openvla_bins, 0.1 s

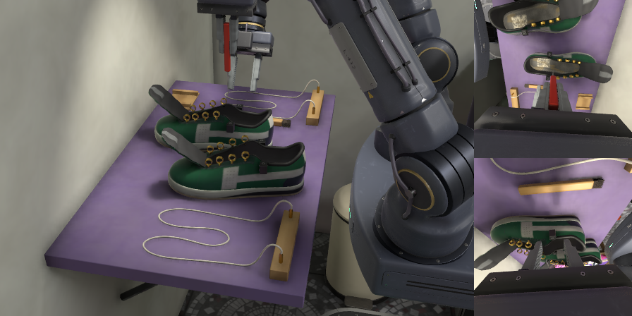R 12 -164 1237, -12 99 2, 97 13 -20, 40. L -19 -228 1122, 0 85 53, -97 -12 20, 11. Base. Camera 645, 0 -84 -54

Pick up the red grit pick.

128 130 129 128 128 128 93 128 131 131 128 128 128 0 128 128 128
